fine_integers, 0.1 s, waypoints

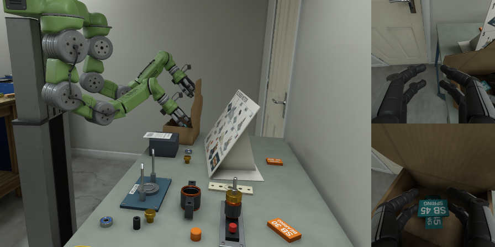R 514 152 81, 69 8 -72, 11 -99 0, 58, tips 18 -37 147, 18 37 146, -18 37 146, -18 -38 146. L 557 342 205, 67 -17 -72, -25 -97 0, 27, tips 18 21 147, 18 -22 147, -18 -22 147, -18 21 146. Base. Camera 474 -1178 432, 3 97 -26, 100 -2 3
51436,15190,8144,-28699,-1552,-11604,5779,1842,-3685,14672,1842,3695,14639,-1842,3747,14643,-1842,-3781,14623,55735,34166,20530,28047,-3561,11332,2742,1842,2139,14667,1842,-2203,14695,-1842,-2216,14691,-1842,2141,14641,0,0,0

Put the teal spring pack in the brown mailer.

51755,15110,6885,-28683,-1572,-11606,5815,1842,-3700,14674,1842,3727,14643,-1842,2310,14374,-1842,-2440,14490,55703,34083,20566,28072,-3532,11341,2763,1842,2137,14671,1842,-2171,14707,-1842,-2243,14726,-1842,2031,14595,-33,19,7
